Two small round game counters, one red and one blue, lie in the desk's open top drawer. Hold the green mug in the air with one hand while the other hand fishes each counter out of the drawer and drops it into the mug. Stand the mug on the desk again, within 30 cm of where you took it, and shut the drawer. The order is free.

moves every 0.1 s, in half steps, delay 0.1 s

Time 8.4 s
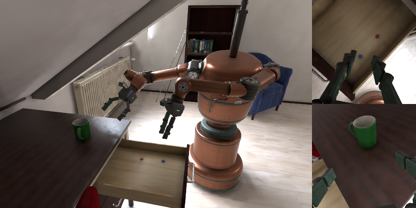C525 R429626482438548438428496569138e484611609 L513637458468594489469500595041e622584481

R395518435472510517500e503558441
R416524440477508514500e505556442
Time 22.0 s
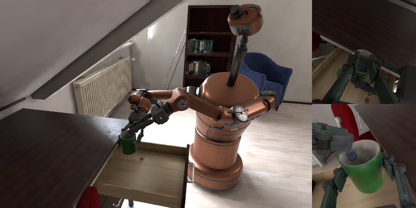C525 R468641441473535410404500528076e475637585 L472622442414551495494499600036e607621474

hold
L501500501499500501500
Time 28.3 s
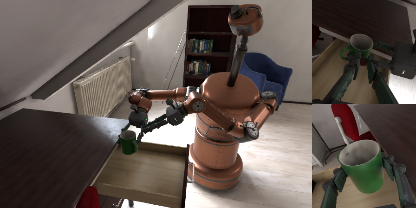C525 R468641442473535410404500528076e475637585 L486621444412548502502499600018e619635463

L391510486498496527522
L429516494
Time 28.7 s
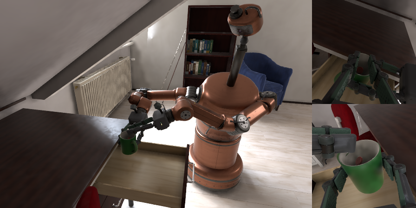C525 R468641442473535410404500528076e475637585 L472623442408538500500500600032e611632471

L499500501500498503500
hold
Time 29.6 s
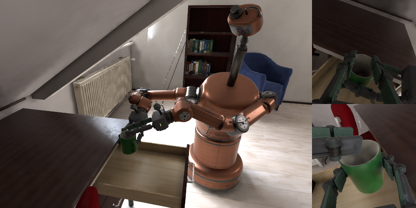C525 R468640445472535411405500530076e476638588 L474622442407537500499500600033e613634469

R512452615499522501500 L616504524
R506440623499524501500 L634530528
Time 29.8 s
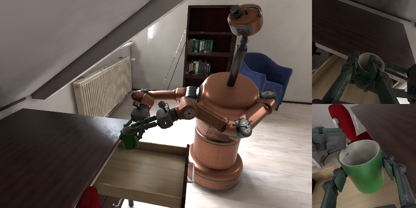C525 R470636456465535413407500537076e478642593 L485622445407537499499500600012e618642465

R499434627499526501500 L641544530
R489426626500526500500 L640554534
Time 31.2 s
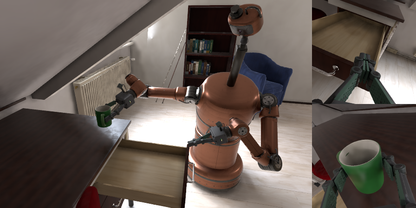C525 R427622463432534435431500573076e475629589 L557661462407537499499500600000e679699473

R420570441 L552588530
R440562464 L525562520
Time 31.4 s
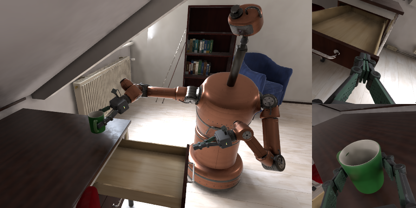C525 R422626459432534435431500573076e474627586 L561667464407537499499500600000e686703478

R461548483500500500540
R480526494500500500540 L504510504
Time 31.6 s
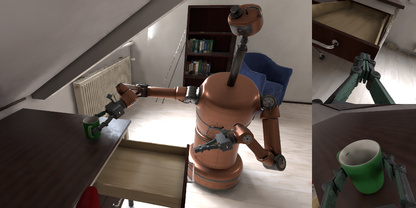C525 R417631457432534435431500573079e474627585 L562671465407537499499500600000e689705481

R492510500500500500540
R497506500500500500540
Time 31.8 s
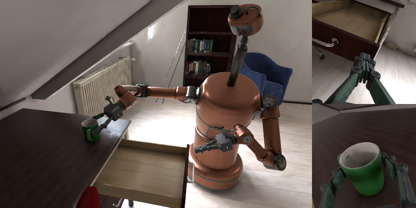C525 R417632457432534435431500573089e474627584 L562671465407537500499500600000e689705481

R500502500500500500536
hold
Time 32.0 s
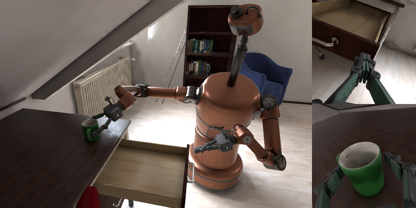C525 R416633457432534435431500573106e474627584 L562671465407537500499500600000e689705481

hold
hold
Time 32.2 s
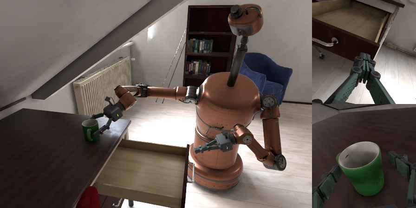C525 R417633457432534435431500573125e474627584 L562671465407537500500500600000e689705481

hold
hold
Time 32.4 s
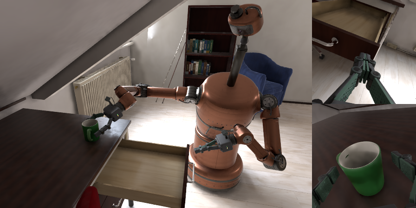C525 R417633457432534435431500573125e474627584 L562671465407537500500500600000e689705481

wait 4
L500500500
hold
hold
R521488521 L477500505
R546478544 L456500509
R574468570 L436498515
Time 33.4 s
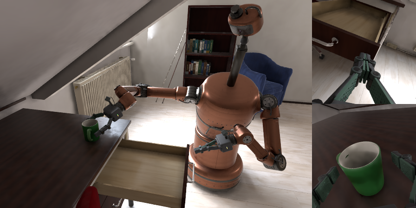C525 R418632458432534435431500573125e475629586 L560672465407537500500499600000e687705481

R590466586 L428498515
R591468587 L409498519
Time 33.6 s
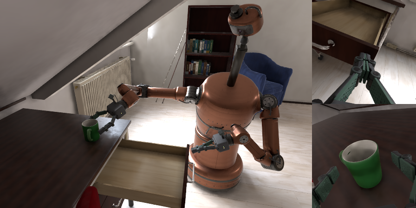C525 R424629464432534435431500573125e476632592 L555671467407537500500499600000e682705481

R580472579 L385498523
R552482553 L364498527
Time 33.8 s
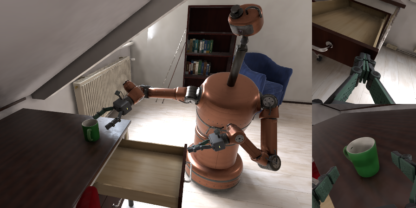C525 R432627471432533435431500573125e479635597 L549671468407537500499499600000e674704481

L354498531
L351498531
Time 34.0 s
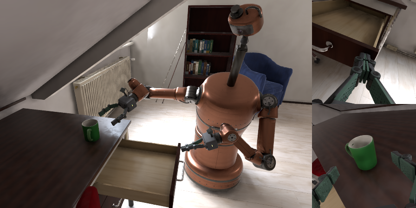C525 R436625475432534435431500573125e480637599 L534671471407537500499499600000e664703482

L353498532
R501498501 L353496532
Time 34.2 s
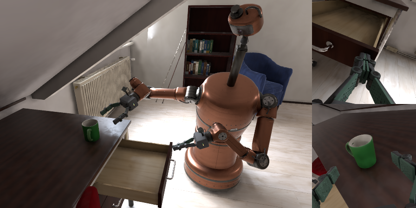C525 R436625476432534435431500573125e480637599 L525671472407537500499500600000e654700483

L353496532
L353496532
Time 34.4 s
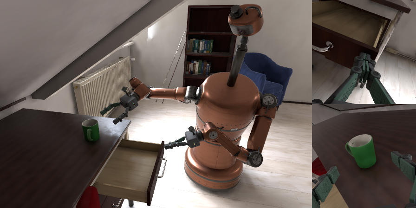C525 R437625476432534435431500573125e480637599 L511671476407537500499500600000e645697485

L353496532e392438519
L354496534e401418493
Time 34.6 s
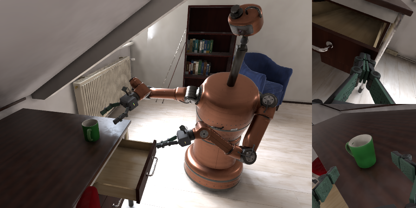C525 R436625476432534435431500573125e480636599 L499671478407537500499499600000e636692487

L354496534e407398474
L354496534e408380467
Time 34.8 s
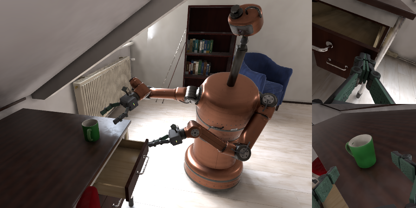C525 R437625476432534435431500573125e480636599 L490671480407537500499500600000e628685485

L357496531e405370481
L370496530e408372498
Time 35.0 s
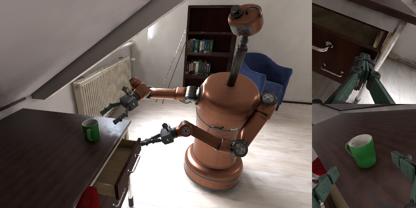C525 R437625476432534435431500573125e480637599 L478671483407537500500500600000e621674483

L389496524e418384513
L428496515e445420515
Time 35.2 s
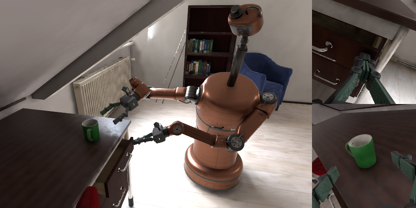C525 R436625476431534436432500573125e480636599 L467671485407537500500500600000e613664483

L463496508
hold
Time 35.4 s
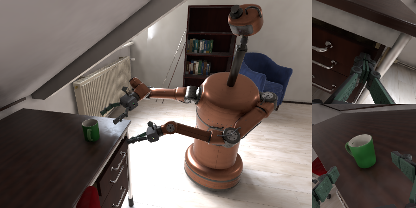C525 R436625476432534435431500573125e480636599 L460671486407537500500500600000e610659485

hold
hold
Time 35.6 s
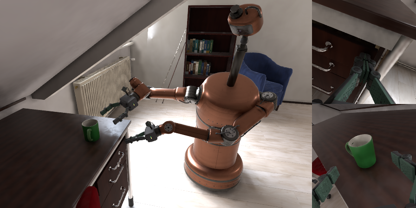C525 R436625476432534435431500573125e480636599 L460671486407537500500500600000e610659485

hold
L496496501
L493496501e493484499
L489496503e492478497
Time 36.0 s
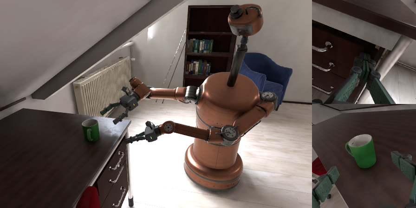C525 R436625476432534435431500573125e480636599 L460671486407537500500500600000e609659485

L489496503e492476497
L489496503
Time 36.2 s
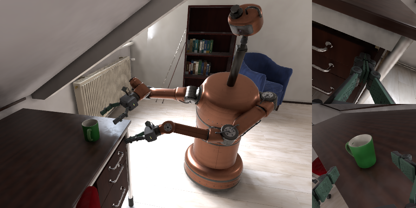C525 R436625476432534435431500573125e480636599 L459671487407537500499500600000e609657484

L489496503
L490496501
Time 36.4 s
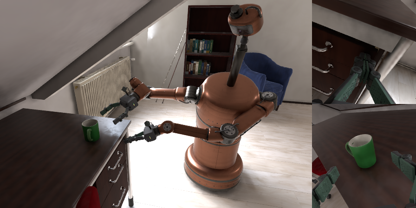C525 R436625476432534435431500573125e480636599 L458671487407537500499500600000e608655485

L501498501
hold
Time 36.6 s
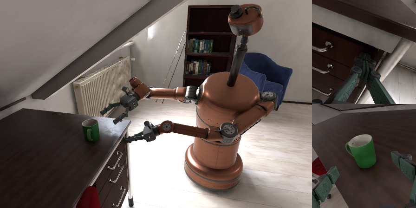C525 R437625476432534435431500573125e480636599 L458671487407537500500500600000e608655485

L501498499
hold
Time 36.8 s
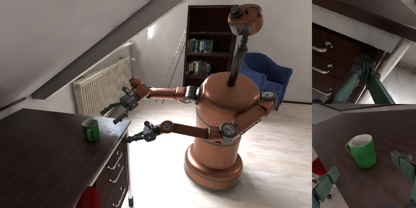C525 R436625476432534435431500573125e480636599 L458671487407537500500500600000e608656485

hold
L500498500
hold
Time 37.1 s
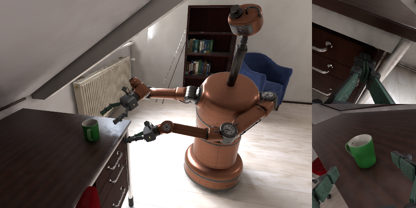C525 R436625476432534435431500573125e480636599 L458671487407537500500500600000e608656485

L520494497
L550490493500500500540
L588488484500500500540
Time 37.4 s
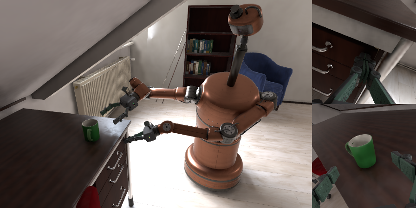C525 R436625476432534435431500573125e480636599 L459671487407537500500500600000e610657483

L616486479500500500540
L625486479500500500540
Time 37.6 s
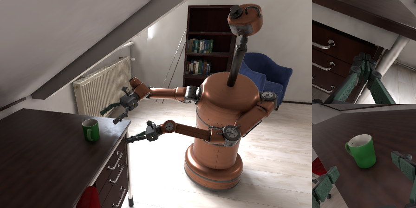C525 R436625476432534435431500573125e480636599 L466670486407537500499500600008e617662477

L619486481500500500540e597542427
L591490487500500500540
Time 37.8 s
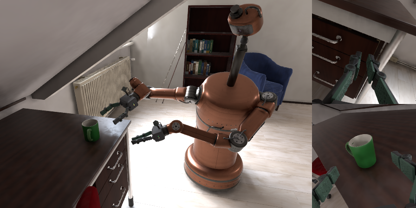C525 R436625476432534435431500573125e480636599 L478668484407537499499500600030e625666471

L554494492500502500540
L524498496500502500540
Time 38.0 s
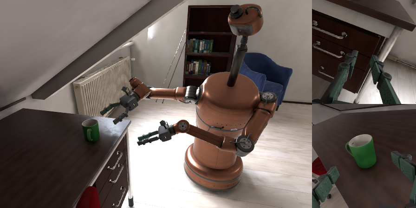C525 R437625476432534435431500573125e480637599 L484668483407537499499500600048e630668468

L507498499500500500532
L503498500
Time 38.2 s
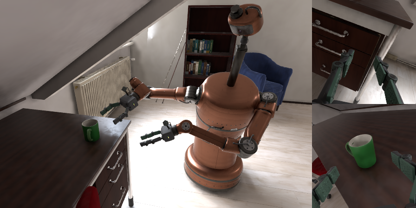C525 R436625476432534435431500573125e480636599 L485668483407537500500500600062e631668467

hold
hold
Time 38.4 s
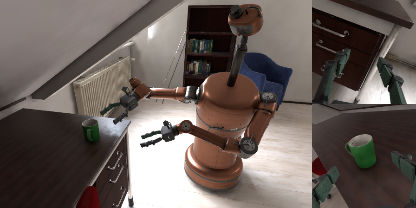C525 R436625476432534435431500573125e480636599 L485668483407537499499500600080e630668467

hold
hold
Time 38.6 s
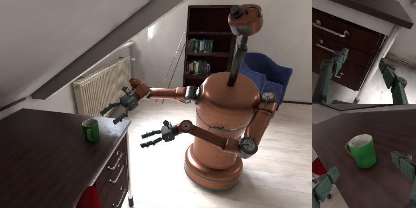C525 R436625476432534435431500573125e480636599 L485668483407537499499500600080e630668467

hold
hold
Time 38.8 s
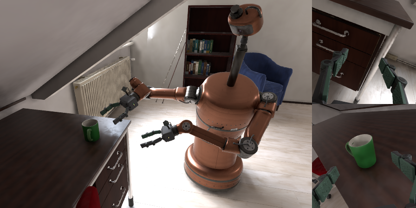C525 R436625476432534435431500573125e480636599 L485668483407537499499500600080e630668467

hold
hold
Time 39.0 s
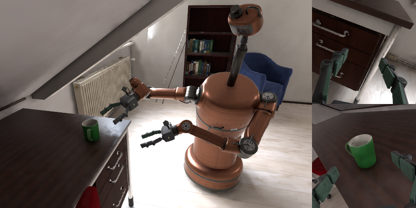C525 R436625476432534435431500573125e480636599 L485668483407537499499500600080e630668467

hold
hold
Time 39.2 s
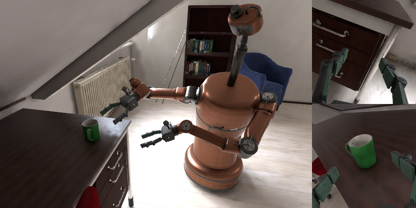C525 R436625476432534435431500573125e480636599 L485668483407537499499500600080e630668467

hold
hold
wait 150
done
